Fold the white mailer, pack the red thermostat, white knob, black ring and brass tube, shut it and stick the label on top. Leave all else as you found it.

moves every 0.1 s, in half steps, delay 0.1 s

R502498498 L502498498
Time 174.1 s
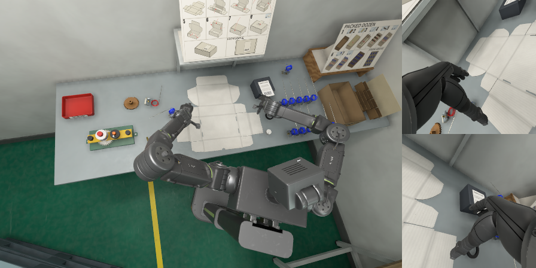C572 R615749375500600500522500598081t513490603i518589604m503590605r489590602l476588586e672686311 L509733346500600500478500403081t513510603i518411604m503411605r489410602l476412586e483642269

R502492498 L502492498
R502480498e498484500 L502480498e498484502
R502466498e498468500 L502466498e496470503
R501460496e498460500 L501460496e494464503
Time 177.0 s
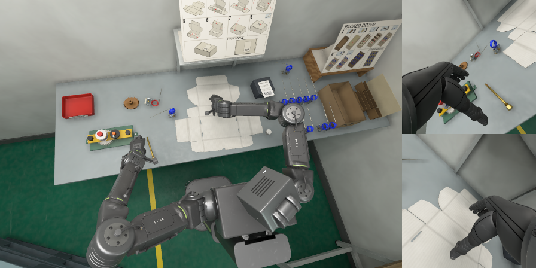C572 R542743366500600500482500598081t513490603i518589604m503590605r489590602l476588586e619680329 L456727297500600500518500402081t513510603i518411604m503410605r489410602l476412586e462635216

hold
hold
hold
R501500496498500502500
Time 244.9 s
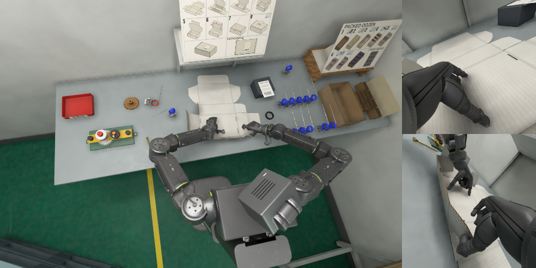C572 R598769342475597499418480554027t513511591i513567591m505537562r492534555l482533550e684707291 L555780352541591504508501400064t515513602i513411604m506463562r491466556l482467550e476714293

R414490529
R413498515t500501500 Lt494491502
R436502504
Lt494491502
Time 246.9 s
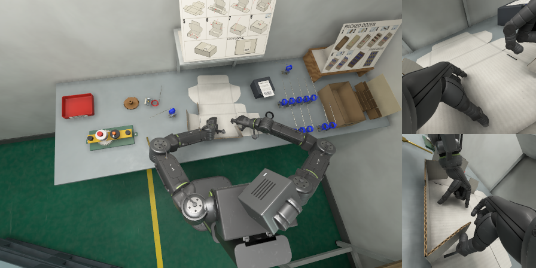C572 R582768347475597500419480554027t514512591i513567591m505537562r492534555l482533550e675714300 L555780352541591503508500400063t513512603i513410603m506463562r491466556l482467550e477714293

R448526461t499500500 Li499503501
R457526457 Lt491485503
R471520465
R485502476 Lt491484503
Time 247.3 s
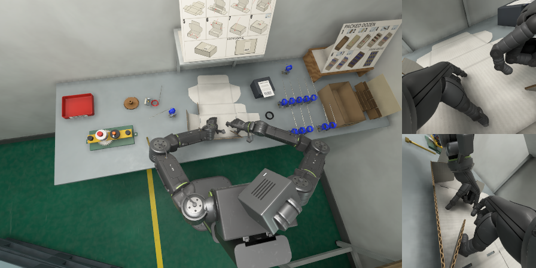C572 R574772341476597500418480554027t512512591i513567591m505537562r492534555l482533550e671720300 L555780352541591503508500400063t514512603i513410603m506463562r491466556l482467550e477714293

R491464487 Li499504501
R495424495
R498390500 Lt491484503
R500388500 Lt491483503i499505502
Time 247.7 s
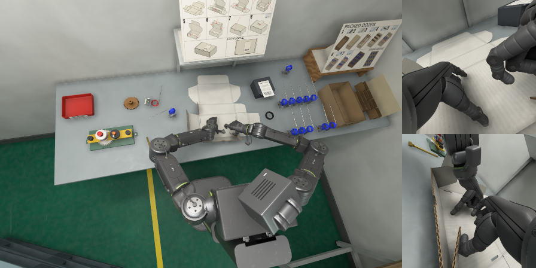C572 R573765338475597500419480554027t512512591i513567591m505537562r492534555l482533550e672717301 L555780351541591503508500400063t513512603i513409603m506463562r491466556l482467550e477714293

R500420500
Li498506502
Lt490483502
hold
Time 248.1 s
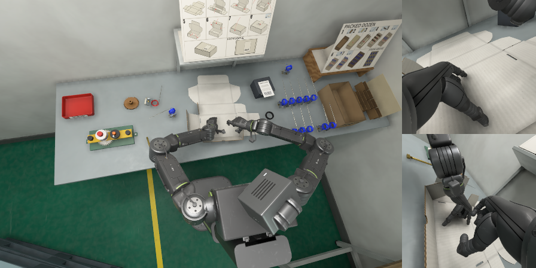C572 R573753338475597500419480554027t513512591i513567591m505537562r492534555l482533550e673713302 L555780352541591503508500400063t513512603i513410603m506463562r491466556l482467550e477714293

Li498506502
Li499506502
Lt490481503
R501502504t500502500i500498500 Li499507502
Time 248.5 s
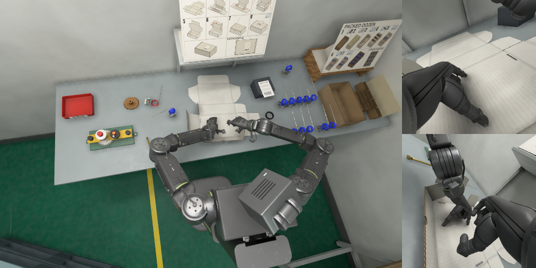C572 R573752338475597500419480554027t513512591i513567591m505537562r492534555l482533550e673713302 L555780352541591503508500400063t513512602i513410603m506463562r491466556l482467550e477714294

R516506532504494497500t501505500i501495500e507484503
R537512568511486494500e505472507
R554516600515480493500i501496500 Lt490481503
R563518616517478491500i500498500
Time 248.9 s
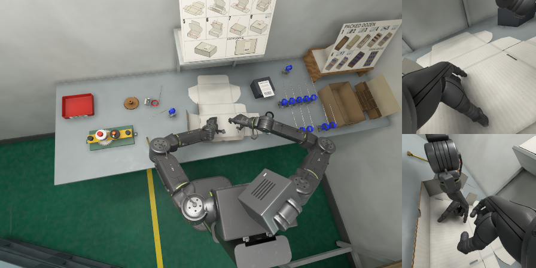C572 R578754347478598502415480548020t514516591i514562592m505537562r492534555l482533550e674710303 L555780352541591503508500400063t513512603i513410603m506463562r491466556l482467550e477714293

R568518619519478490500t500501500 Lt490480503i499508503
R568518619519476490500t500498500i500499500
R568518619519476490500t500503499i501495499m500500499r500500499
R565520618519476490500t500501500i499500500m500499500r500500501 Li499508502
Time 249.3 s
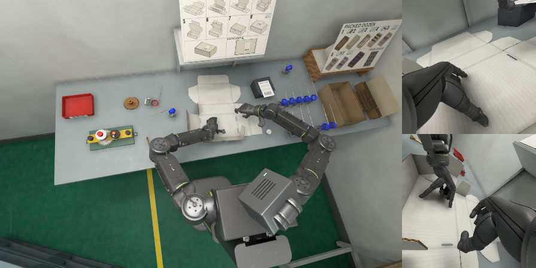C572 R588757364482598508409480536019t514517591i514560591m505537562r492534555l482533550e672709305 L555780352541591503508500400062t513512603i513411604m506463562r491466556l482467550e477714293

R562532612519478490500t500501500i499501500m500500501
R558552601517480493500m500500501r500500501
R548582578513486493500i500501500
R535606554 Lt490479503i499506502
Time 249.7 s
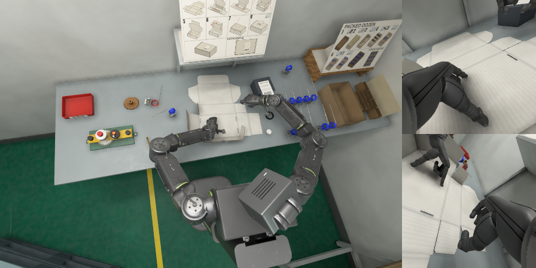C572 R599765384485598515404482522018t514518591i514560591m505536563r492534556l482533550e663714310 L555780352541591503508500400062t513512603i513412604m506463562r491466556l482467550e477714293

R520592529
R509558513
R503526504 Li499506502
hold
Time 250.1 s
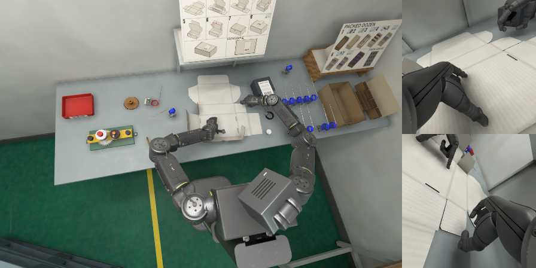C572 R602776388486598517404482520018t514518591i514561591m505536563r492534556l482533550e657720312 L555780352541591503508500400062t513512603i513412604m506463562r491466556l482467550e477714293

hold
Lt489479503
R500506500
R502518502
R502530502
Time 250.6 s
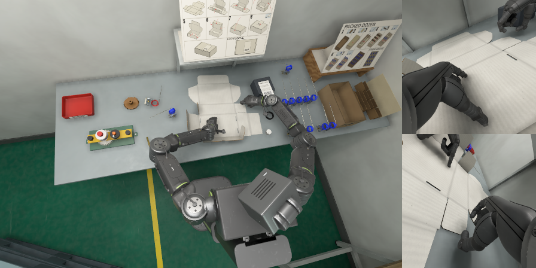C572 R602777388486598517404483521018t514518591i514561591m505536563r492534556l482533550e657720312 L555780352541591503508500400061t513511603i513411604m506463562r491466556l482467550e477714293

R500538500 Li499506502
R498536500
R498524500
R498514500 Lt489480503
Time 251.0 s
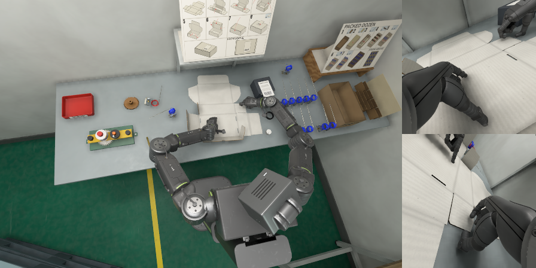C572 R603782388486598517404483521018t514518590i514561591m505536563r492534556l482533550e654723312 L555780352541591503508500400061t513511603i513411604m506463562r491466556l482467550e477714293

hold
hold
Lt489481502
R496506501 Lt490482502
R485506499t501499501
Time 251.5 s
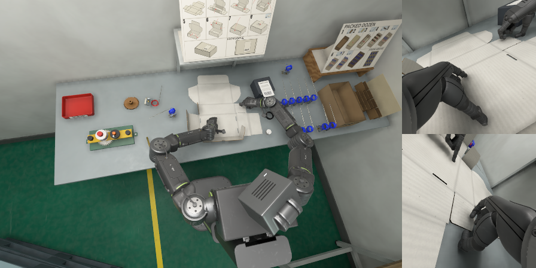C572 R603782388486598517404483521017t513519590i514561591m505536563r492534556l482533550e654723312 L555780352541591503508500400061t512511603i513411604m506463562r491466556l482467550e477714294

R473506497 Lt490482502
R471506497e493498505
Rt501499502 Li499506501
R485504499
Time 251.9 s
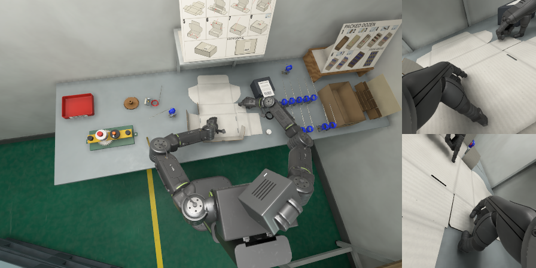C572 R601782387487598517404483521019t512517590i514561591m505536563r492534556l482533550e654722312 L555780352541591503508499400061t512511603i512411604m506463562r491466556l482467550e477714294

R488498500 Li500506501
R490494500t503502500
R492488500 Lt491481503
R492488500t503504499 Li500504501
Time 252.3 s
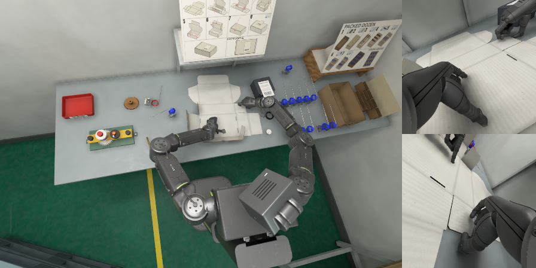C572 R600782387487598517404483521021t513515592i514561591m505536563r492534556l482533550e654721312 L555780352541591503508499400061t512512603i512412604m506463562r491466556l482467550e477714294

Rt503505498 Lt491481503
Rt503506497 Li500502500
Rt503507497 Lt491481503i500502500
Rt503508497 Li500501500
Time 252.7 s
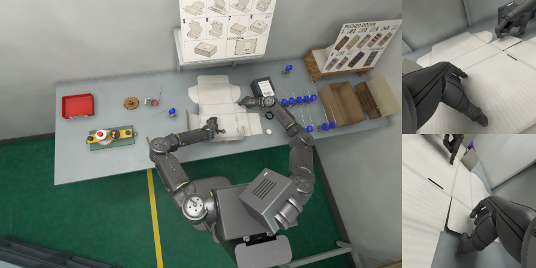C572 R600780388486598517404483520022t513514592i514561591m505536563r492534556l482533550e655721312 L555780352541591503508500400061t512512603i513412604m506463562r491466556l482467550e477714293

hold
Rt504509497 Li500500499
R491494498 Lt492481503i500499499
R489482498t504510496 Li500499499
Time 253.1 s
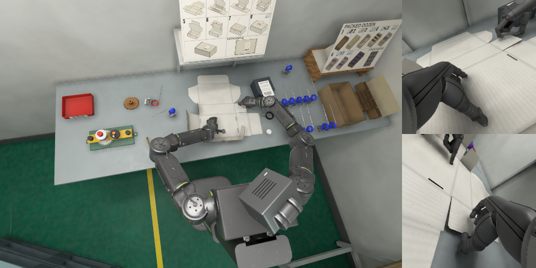C572 R600780388486598517404483520021t513515591i514561591m505536563r492534556l482533550e655721312 L555780352541591503508500400061t512511603i513412604m506463562r491466556l482467550e476714293

R485470499 Li500499499
R477458498 Lt492481503i500498499
R469452496 Li500498499
R458452496t504508498 Li500498499
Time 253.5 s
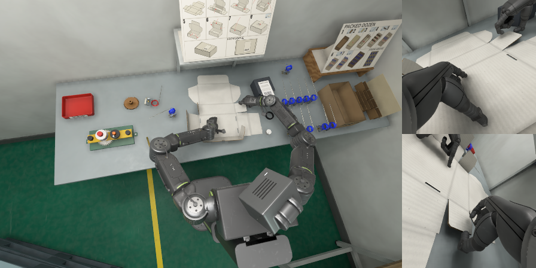C572 R599775388486598517404483520019t513517589i514561591m505536563r492534556l482533550e657718313 L555780352541591502508499400061t512511603i513411604m506463562r491466556l482467550e476714294

R452458493 Li500498499
R444466492t504507500
R442478493 Li500497499
R442492493t504504502
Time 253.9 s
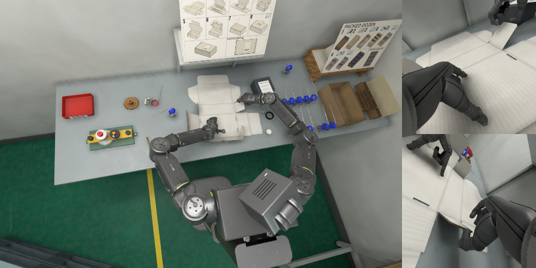C572 R593767387486598517404483520014t514522587i514561591m505536563r492534556l482533550e656716314 L555780351541591502508499400061t512510603i513410603m506463562r491466556l482467550e477714294

R446506494t503501504 Lt492483503
R454516494t502497505 Li500499499
R456524494t501494507e478506510 L498520502504500501500t492484502i500500499
R450526495t500491507
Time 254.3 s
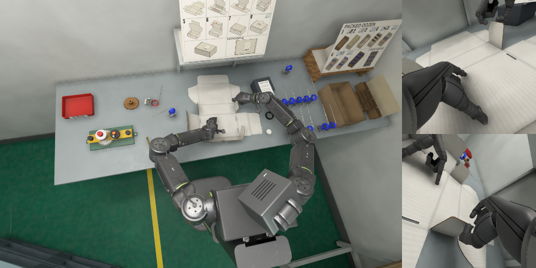C572 R584767386487598517404483520011t517525588i514561591m505536563r492534556l482533550e653716316 L555780351541591502508499400061t513509603i514408602m506463562r491466556l482467550e477714294

R442518495t499493503 Lt491485502i499501500
R438524494t499495501 Li498502501
R439532491t499497500
R448538494t499498500 Li498503501
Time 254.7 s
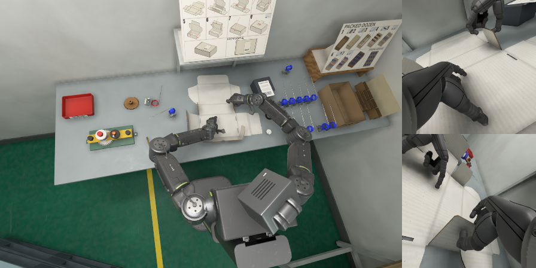C572 R575771385486598517404483520019t515517593i514561591m505537563r492534556l482533550e647718318 L555780352541591502508499400062t513511603i513408602m506463562r491466556l482467550e477714294

R460536495t499500499 Li499503501
R475530497 Li499504502
R485522499t499501499
R494514499t499502499
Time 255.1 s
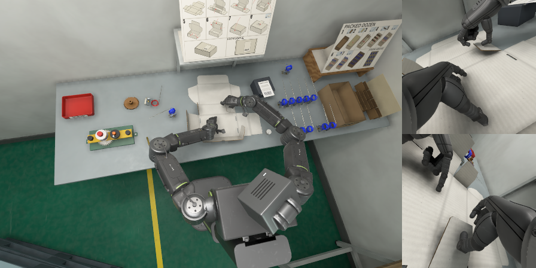C572 R569776384486598517404483521020t514516592i514561591m505536563r492534556l482533550e642721318 L555780352541591502508499400062t513511603i513409603m506463562r491466556l482467550e477714294

R496498501 Li498505501
R496472501t500502499
R496458501
R496466501 Li498506502
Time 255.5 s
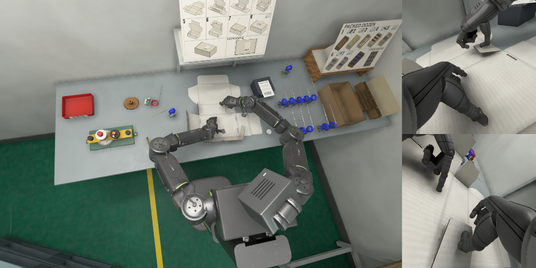C572 R568775384486598517404483520018t513518591i514561591m505536563r492534556l482533550e643719318 L555780352541591502508499400063t513511603i513409603m506463562r491466556l482467550e477714294

R498482500
hold
Li498507502
hold
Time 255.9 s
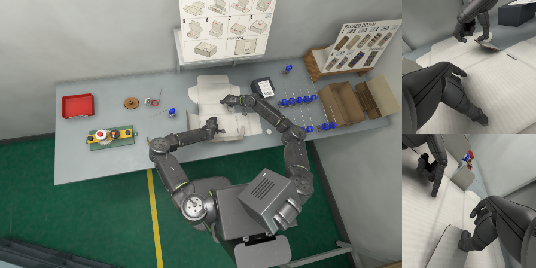C572 R568771384486598517404483521018t513518590i514561591m505536563r492534556l482533550e644718319 L555780352541591502508499400062t513511603i513409603m506463562r491466556l482467550e477714294

R500498500
R504466499e513476506 Lt491484503i499508502
R513426495498498500500
R544418484494496501500 Lt491485502
R582438470490492502500 Li499509502
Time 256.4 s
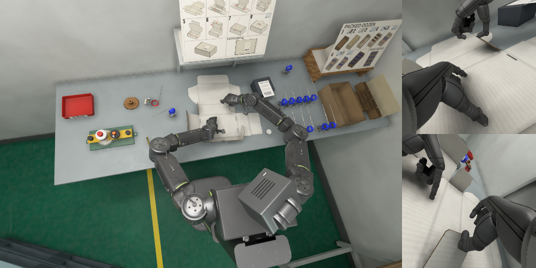C572 R569764383486598517404483520018t514518590i514561591m505536563r492534556l482533550e648714319 L555780352541591503508500400063t513511603i513410603m506463562r491466556l482467550e477714293

R611466461488490502500 Li498510502
R626486454486488501500 Li498511503
R631496451484488501500 Li498513503
R631502451484488501500e580486448 Li499514504
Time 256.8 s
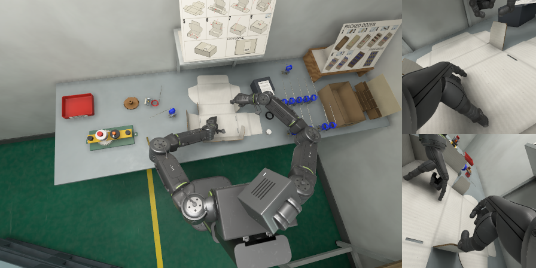C572 R584758378485598511403483517018t514518590i514561591m505536563r492534556l482533550e659712314 L555780352541591503508500400063t513512603i513410603m506463562r491466556l482467550e477714293

R629512449484486501500e571488448 Li499515503
R627524449484486503500e563490447 Lt491485502
R624536448484488503500
R620546449484488501500 Li499514503
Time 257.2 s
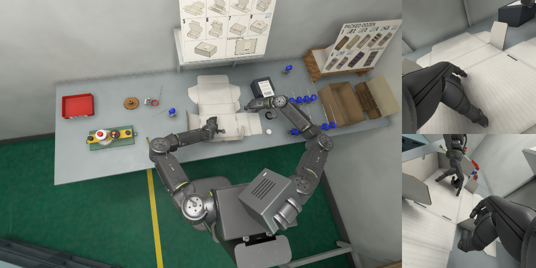C572 R607760368483599501402483511018t514518590i514561591m505536563r492534556l482533550e674710303 L555780352541591504508500400063t513513602i513411603m506463562r491466556l482467550e477714293

R604570458486490501500 L499520496
R582594472
R552582486
R526552495
